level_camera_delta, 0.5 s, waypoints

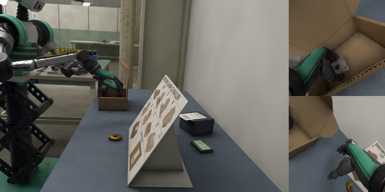R -155 290 1118, 13 99 3, 94 -14 33, 90, tips 15 -6 125, 21 99 125, 4 99 126, -13 100 122, -28 99 105. L -179 413 1413, 3 100 1, -100 3 -5, 55, tips 14 -9 124, 21 -78 126, 4 -79 126, -13 -79 121, -28 -74 109. Base. Camera 1232, 1 26 97, 100 -6 0

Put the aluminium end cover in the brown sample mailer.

R500500500500500500499t500500500i500501500m500500499r500500500l500499500 L500494500500500500513t501506500i500493500m500493500r500493500l500486500 B500500500
